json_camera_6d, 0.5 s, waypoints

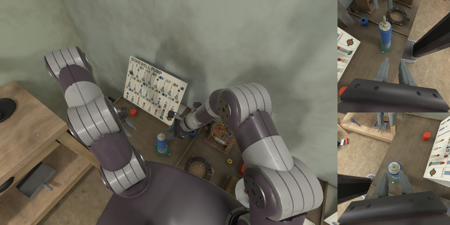R 0 106 768, -59 41 70, 6 -84 54, 31. L -190 94 780, 53 65 55, -40 76 -51, 29. Base. Head 24 56. Camera 924, 0 -56 -83
{"right": {"position": [0.000, 0.106, 0.768], "rotation": [-0.805, -0.365, -0.468, 0.064, -0.837, 0.544], "gripper": 0.031}, "left": {"position": [-0.190, 0.094, 0.780], "rotation": [0.748, -0.053, -0.662, -0.401, 0.758, -0.514], "gripper": 0.029}, "base": [0.000, 0.000, 0.000], "head": [0.419, 0.977]}

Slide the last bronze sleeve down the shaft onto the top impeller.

{"right": {"position": [0.130, 0.202, 0.700], "rotation": [-0.807, -0.363, -0.465, 0.061, -0.836, 0.546], "gripper": 0.031}, "left": {"position": [0.007, 0.064, 0.764], "rotation": [0.803, 0.074, -0.591, -0.441, 0.742, -0.506], "gripper": 0.029}, "base": [0.000, 0.000, 0.000], "head": [0.419, 0.977]}
